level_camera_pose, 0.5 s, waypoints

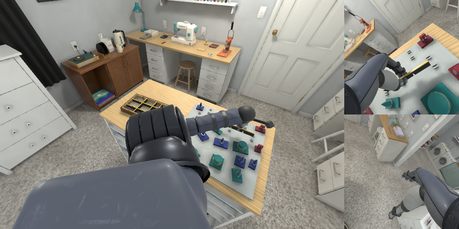R 459 248 -108, 0 100 0, 98 0 19, 96, tips 15 -12 123, 21 106 124, 4 106 125, -13 107 122, -28 104 102. L 377 607 480, 0 100 0, -53 0 -85, 0, tips 15 -38 124, 24 -53 126, 7 -53 126, -10 -41 59, -21 -41 54. Base. Head 79 46. Camera 1540, 0 72 69, 100 0 0
R615562223500600500598500519096t500500500i500500500m500500500r500500500l500500500 L594652370500600500447500415000t500500500i500500500m500500500r500500500l500500500 B500500500 E500500

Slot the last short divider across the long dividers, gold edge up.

R614562223500600500598500519096 L552644387500600500468500405000t501494498i499503499m499503498r500500501l501500500
